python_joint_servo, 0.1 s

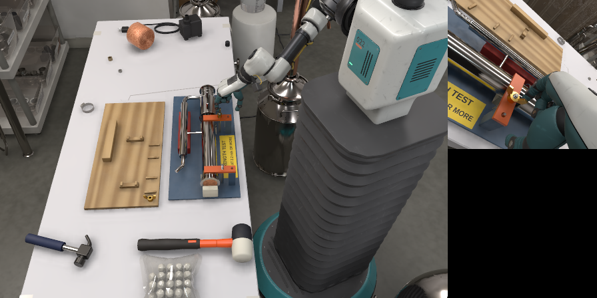R joints -50 48 121 -7 -44 69, 242 -392 854, 0 0 -100, 94 -35 0, 34, tips 15 15 124, 15 84 126, 6 43 74, -10 40 66, -22 39 60. Torso joints 442. Base. Camera 678 594 1870, -26 -60 -76, -92 39 0
arm.servo_j([-0.870, 0.834, 2.119, -0.120, -0.769, 1.205])
arm.gripper.move(0.034)
arm.move_thumb(0.015, 0.015, 0.124)
arm.move_index(0.015, 0.084, 0.126)
arm.move_middle(0.006, 0.043, 0.074)
arm.move_ring(-0.010, 0.040, 0.066)
arm.move_little(-0.022, 0.039, 0.060)
torso.move(0.442)
base.move(0.000, 0.000, 0.000)

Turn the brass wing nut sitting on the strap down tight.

arm.servo_j([-0.876, 0.757, 2.156, -0.145, -0.798, 1.148])
arm.gripper.move(0.031)
arm.move_index(0.015, 0.078, 0.126)
arm.move_ring(-0.010, 0.040, 0.065)
arm.move_little(-0.021, 0.039, 0.059)
